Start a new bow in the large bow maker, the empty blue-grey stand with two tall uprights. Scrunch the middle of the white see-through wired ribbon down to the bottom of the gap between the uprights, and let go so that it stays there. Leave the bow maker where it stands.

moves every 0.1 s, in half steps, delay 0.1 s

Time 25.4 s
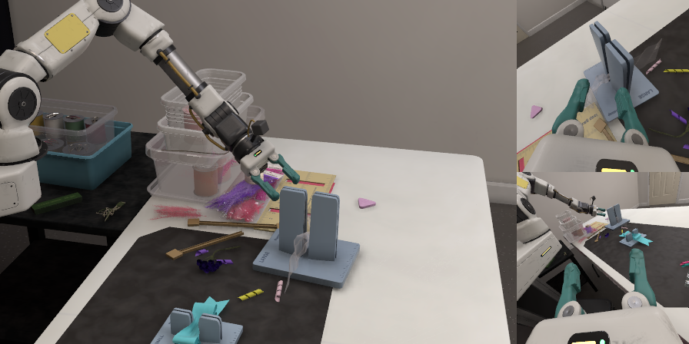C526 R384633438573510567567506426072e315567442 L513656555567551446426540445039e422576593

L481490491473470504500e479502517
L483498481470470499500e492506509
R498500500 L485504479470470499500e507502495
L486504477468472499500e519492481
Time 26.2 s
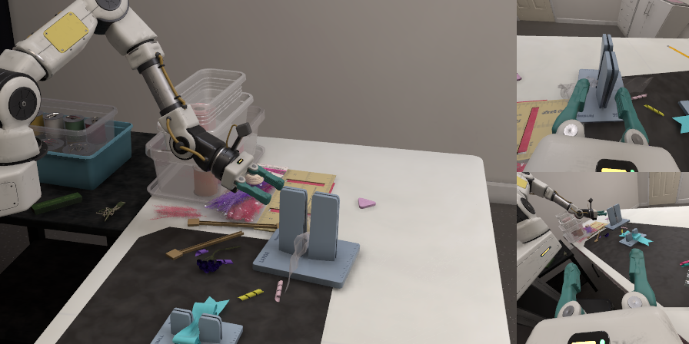C526 R384634438573511567567506426072e315567442 L508656548586532460455510411039e423576593

L512506478477480494500e521542506
L537504472483488491500e528552505
L560502471488494488500
L570504471492498487500
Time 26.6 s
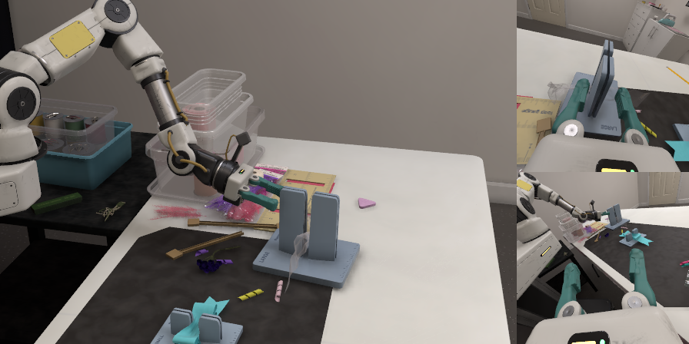C526 R384634438573511567567506426072e315567442 L514657543591523465464500407039e428585593

L571506473494500485500
L556516479496500487500
L535528486e524558488
L515542494499500496500e508564503
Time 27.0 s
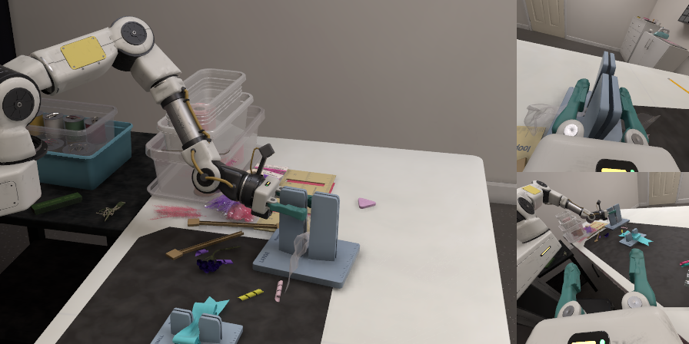C526 R384634438573511567567506426072e315567442 L525660538592515465464500407039e434593590

L504552499e503566505
L500554502500500500500e504556501
L496552501503500505500e505540495
L494546501504500511500
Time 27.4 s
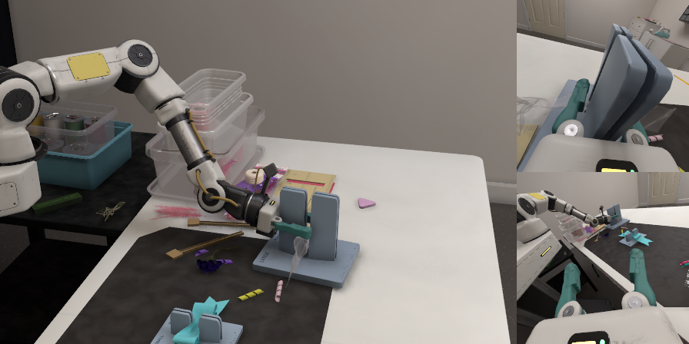C526 R384634438573511567567506426072e315567442 L526671538592515465464500407039e436607590

L489538504507500517500
L487530506509500522500
L485520506510500524500
L485516504507500519500
